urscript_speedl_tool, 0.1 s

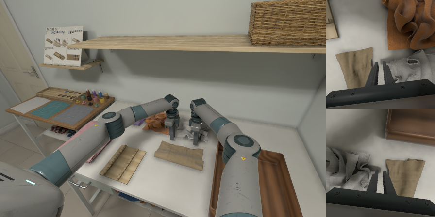R 155 693 675, 0 100 0, -37 0 -93, 16. L 16 695 730, 0 100 0, 37 0 93, 16. Base. Camera 1533, -4 54 84, 100 7 0

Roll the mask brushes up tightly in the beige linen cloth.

speedl(in_tool([-0.063, 0.087, -0.067, 0.00, 0.00, 0.00]), a=5) # right
rq_move(222) # right
speedl(in_tool([-0.027, -0.088, -0.067, 0.00, 0.00, 0.00]), a=5) # left
rq_move(223) # left
set_base([0.000, 0.000, 0.00])
